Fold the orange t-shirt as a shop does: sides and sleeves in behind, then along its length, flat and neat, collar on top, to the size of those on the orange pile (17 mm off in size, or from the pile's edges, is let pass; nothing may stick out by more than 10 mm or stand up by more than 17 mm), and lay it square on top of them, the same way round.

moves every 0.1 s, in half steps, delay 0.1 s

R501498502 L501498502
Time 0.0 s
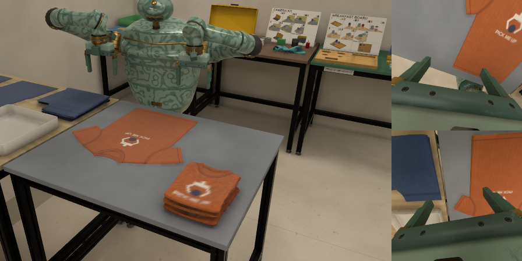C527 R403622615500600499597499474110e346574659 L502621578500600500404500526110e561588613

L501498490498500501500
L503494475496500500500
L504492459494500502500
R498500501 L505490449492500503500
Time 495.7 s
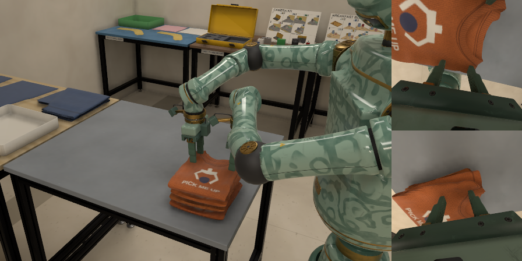C527 R506650493507600498539499592050e553580544 L536650483494600503539500592049e537602409

R500510500 L502510499
R500510500 L502510499501500502500
R498508501 L502510499
R497506502 L503508498
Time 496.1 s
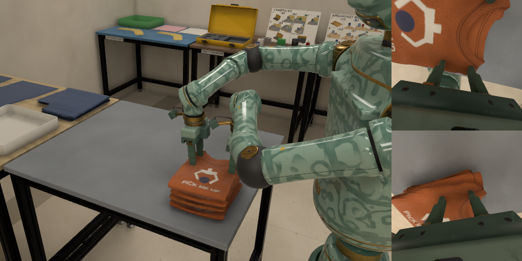C527 R506653493507600498539499592050e553582544 L537653482493600503539500592049e538604408

R496506500 L503508498
R494506502 L504506500
R495504503 L504504500
R495504503 L503504498
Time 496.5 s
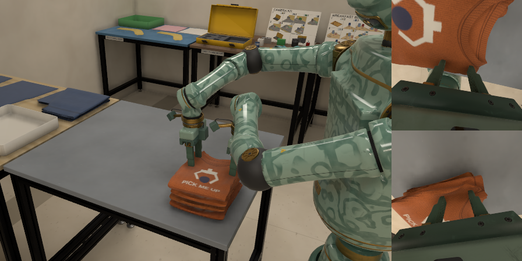C527 R505654494507600498539499592050e552583543 L537655482493600503539500592049e538605408

R495504503 L503504498
R497504502 L503504498
R498504501 L504504500
R498502501
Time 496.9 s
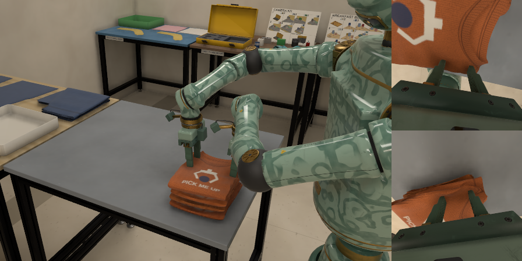C527 R504655494507600498539499592050e552583542 L538655482493600503539500592049e539606408

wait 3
R500502500
L502502499
hold
L500502500
L500502500
R500502500
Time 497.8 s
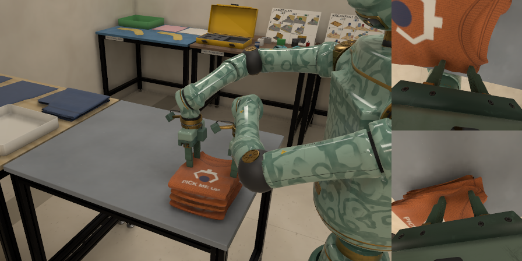C527 R504655494507600498539499592050e552584542 L538656482493600503539500592050e539606408

hold
L500504500
R498502501
L502502499
hold
R500502500
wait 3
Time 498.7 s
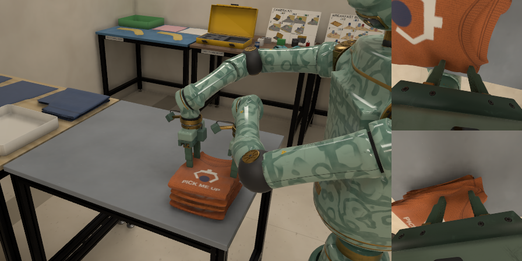C527 R504655494507600498539499592050e552584542 L538656482493600503539500592050e539606408

R500498500 L500498500
R500494500 L500494500
R498490501 L500490500
R500486500 L500486500
R502484499 L500484500
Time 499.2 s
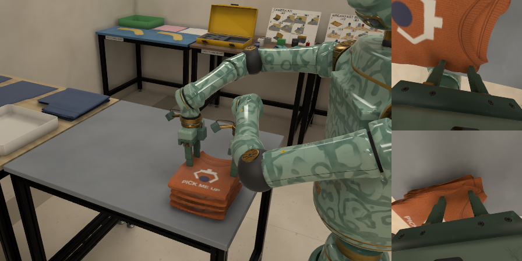C527 R503654495507600498539499592050e552583542 L538655482493600503539500592050e538605408

R502482499 L502480499
R499478498 L502476499
R499474498 L499474498
R500470496 L497470495
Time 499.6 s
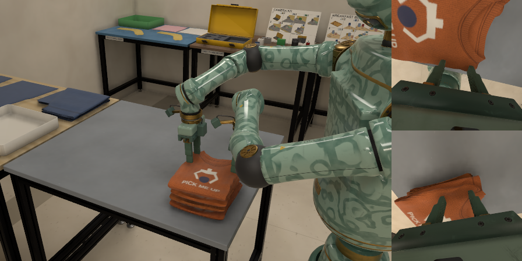C527 R503650494507600498539499592050e552581543 L538651482493600503539500592049e537603408

R498468494 L497466492
R496466491 L499464491
R497466488 L498464489
R497466488 L495466489
